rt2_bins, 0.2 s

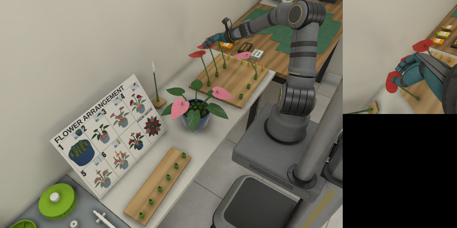R 547 -216 235, 63 65 -43, 51 -76 -41, 18, tips 13 24 104, 18 54 105, 4 55 105. Base. Camera -40 738 980, 45 -51 -74, -79 -60 -7

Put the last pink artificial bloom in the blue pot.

0 104 94 124 168 138 55 199 128 128 128 128 128 128 128 128 128 128 128 128
